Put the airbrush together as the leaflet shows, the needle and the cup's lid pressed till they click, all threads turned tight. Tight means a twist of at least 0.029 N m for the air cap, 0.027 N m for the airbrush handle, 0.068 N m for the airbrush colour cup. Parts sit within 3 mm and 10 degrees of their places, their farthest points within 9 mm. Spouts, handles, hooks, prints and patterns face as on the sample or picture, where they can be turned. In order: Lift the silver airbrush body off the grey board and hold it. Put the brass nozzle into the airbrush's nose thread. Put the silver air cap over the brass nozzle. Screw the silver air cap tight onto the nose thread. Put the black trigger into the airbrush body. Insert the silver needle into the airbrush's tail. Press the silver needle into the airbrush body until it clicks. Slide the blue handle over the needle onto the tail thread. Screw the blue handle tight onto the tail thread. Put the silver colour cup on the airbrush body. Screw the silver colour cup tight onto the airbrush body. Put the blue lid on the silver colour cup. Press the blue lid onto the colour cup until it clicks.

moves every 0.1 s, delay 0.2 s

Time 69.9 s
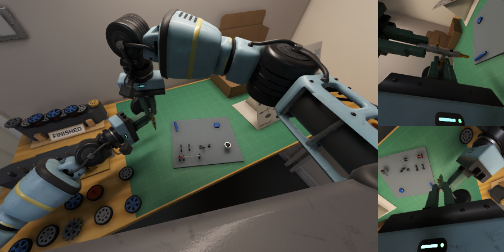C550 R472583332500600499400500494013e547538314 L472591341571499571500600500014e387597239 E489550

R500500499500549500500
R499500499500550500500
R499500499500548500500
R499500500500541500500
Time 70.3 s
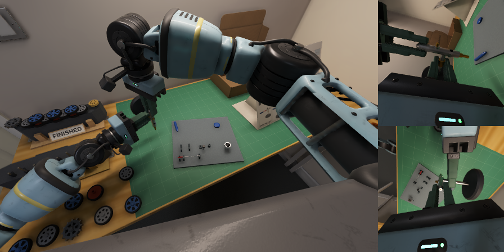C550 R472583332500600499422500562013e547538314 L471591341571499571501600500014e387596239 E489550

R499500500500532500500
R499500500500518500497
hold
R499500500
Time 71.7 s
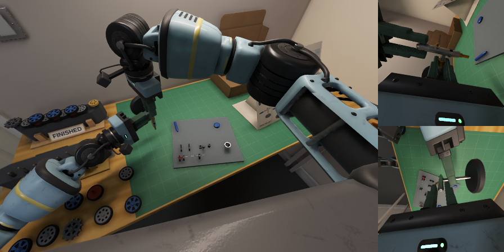C550 R472583332500600499428500570019e547538314 L471591341570499571500600501014e387597239 E489550

R500499499500447501500
R500499500501448501500
R500500500501447500500
R500500499500447500500
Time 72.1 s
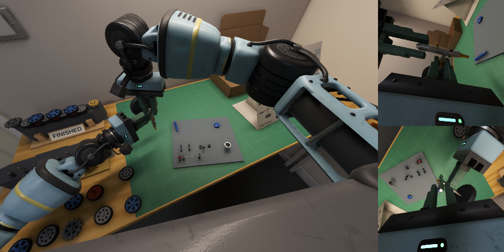C550 R472583332500600499401500488019e547538314 L471591341570499571500600501014e387597239 E489550

R500500499500448500500
R501500500500448501500
R501500500500448501500
R500499499500447500500
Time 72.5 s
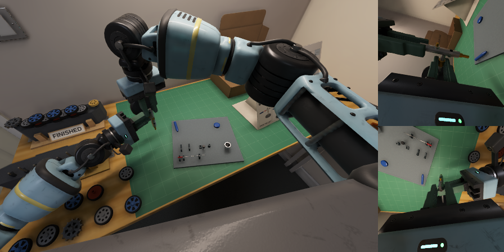C550 R471583332501600500433500426019e546538314 L471591341570499571500600500014e387597239 E489550

R500499499501447500500
R500500500501447500500
R500500500500448500500
R500500499500448500500
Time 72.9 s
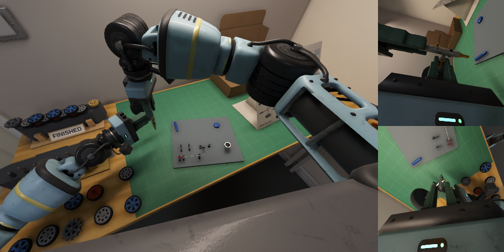C550 R472583332500600501516501401019e547538314 L471591341570499571500600501014e387597239 E489550

R500500499500447500500
R500500500500448500500
R500500500500448500500
R500499500500447500500
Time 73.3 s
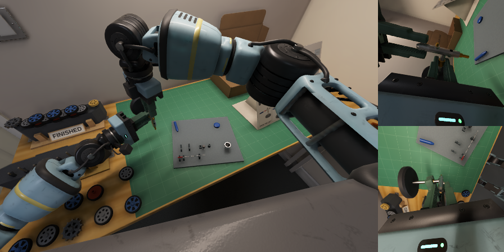C550 R472583332500600501582501442019e547538314 L471591341570499571500600501014e387597239 E489550

R501499500500447500500
R501500499500447500500
R500500499500447501500
R500500500500447501500
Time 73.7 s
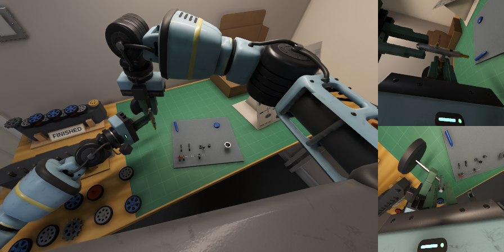C550 R472583332499600500598500519019e547539315 L471591341570499571500600501014e387597239 E489550

R500500500500449500500
R500500499500457500500
R500499499500466500500
R500499500501481500500
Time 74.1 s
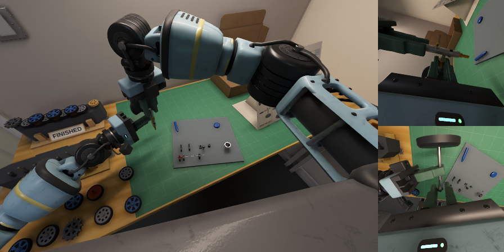C550 R472583332499600500564501577019e547539315 L471591341570499571500600500014e387597239 E489550

R500499500501494500500
hold
hold
R500500499500514500491
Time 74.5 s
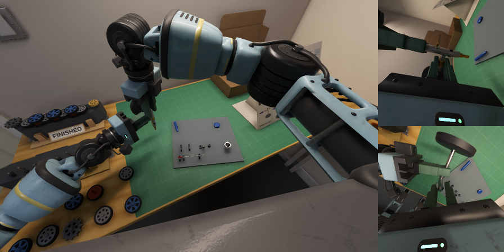C550 R472583332499600500536501593019e547539315 L471591341570499571500600500014e387597239 E489550

R500500499500529500500
R501500500500541500500
R501500500499550500500
R500500500500554500497
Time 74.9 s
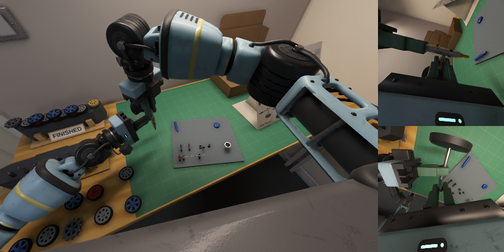C550 R472583332499600500561501579013e547539315 L472591341571499571500600500014e387596239 E489550

R500501500500555499500
R500500500500555500500
R500500500500555500500
R500500500500554500500
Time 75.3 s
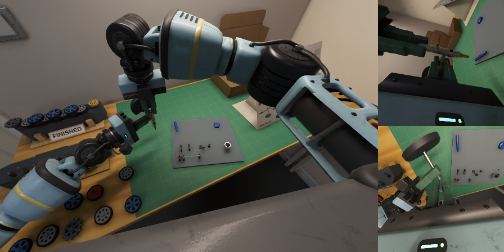C550 R472583332499600500599501511013e547539315 L472592341571500571500600500014e387596239 E489550

R500500499500555500500
R499500499500555500500
R499501499500554501500
R499501500500554501500
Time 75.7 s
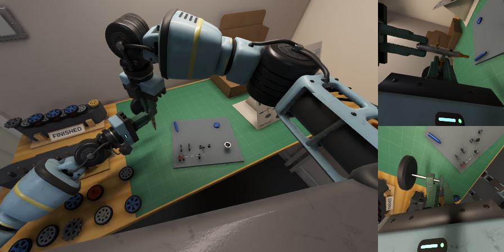C550 R472583332500600501576500435013e547538314 L472591341571500571500600500014e387596239 E489550

R499500500500555501500
R499500500500555501500
R499501500500554501500
R499501500501555500500
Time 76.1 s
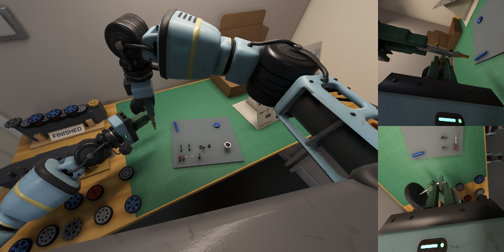C550 R472583332501600500514500401013e546538314 L471591341570500571500600501014e387596239 E489550

R500500501501555500500
R500500501500555500500
R500501501500554500500
R500501500501555500500
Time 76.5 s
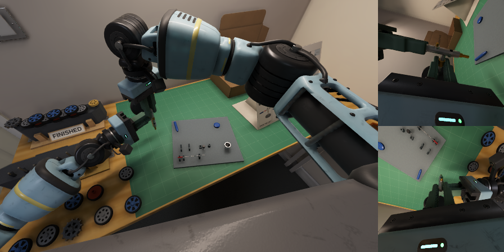C550 R472583332500600499430500429013e546539314 L472591341571499571500600501014e387596239 E489550

R500500500501554499500
R500500500500554500500
R500501499500555500500
R500501499500555500500
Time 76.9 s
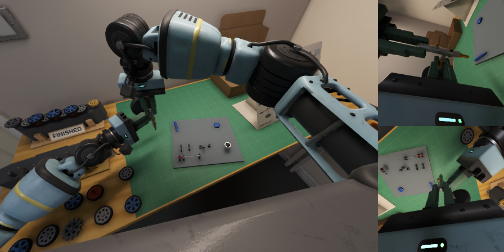C550 R472583332500600499400500503013e547539314 L472591341571499571501600501014e387596239 E489550

R499500499500554500500
R499501499500554500500
R498501499500554500500
R498501499500545501500
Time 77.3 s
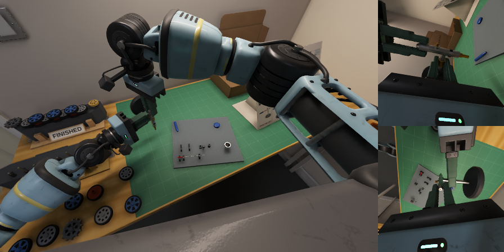C550 R472583332500600499434501575013e547539315 L471591341571499571501600501014e387596239 E489550

R498500500500532501510
R499500500500506501506
R500500500500480501500
R500500500500461500500
